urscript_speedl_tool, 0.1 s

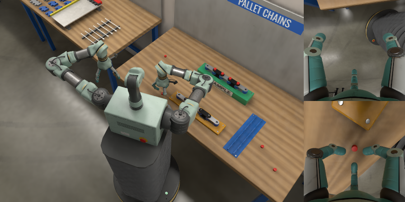R 19 1432 1059, 1 100 -1, -70 0 -71, 45, tips 0 -31 132, 26 15 133, -27 15 132. L -346 1285 1096, 0 100 0, 94 0 -35, 142, tips 0 82 147, 71 -41 147, -71 -41 147. Base. Camera 2294, -3 83 56, 100 4 0

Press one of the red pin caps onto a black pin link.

speedl(in_tool([0.000, 0.000, 0.000, 0.00, 0.00, 0.00]), a=5) # right
rq_move(174) # right
set_thumb([0.000, 0.000, 0.000]) # right
set_index([0.000, 0.000, 0.000]) # right
set_middle([0.000, 0.000, 0.000]) # right
speedl(in_tool([-0.001, 0.004, -0.002, 0.00, 0.00, 0.00]), a=5) # left
rq_move(0) # left
set_thumb([0.000, 0.000, 0.000]) # left
set_index([0.000, 0.000, 0.000]) # left
set_middle([0.000, 0.000, 0.000]) # left
set_base([0.000, 0.000, 0.00])
